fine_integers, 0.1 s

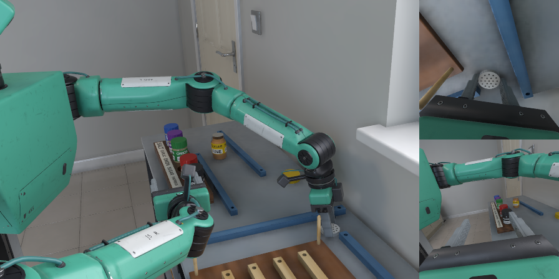R 445 19 200, -37 93 -1, 93 37 0, 84. L 797 126 17, 18 -3 -98, 21 98 1, 45. Base. Camera 698 -781 639, -19 91 -38, 98 17 -9
44463,1859,20033,-9306,-13709,-9178,8420,79736,12583,1659,3185,29450,-167,4497,0,0,0

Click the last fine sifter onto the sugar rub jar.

44470,1859,20035,-9308,-13714,-9176,8420,79307,13105,2335,3058,29476,-150,3537,0,2,2
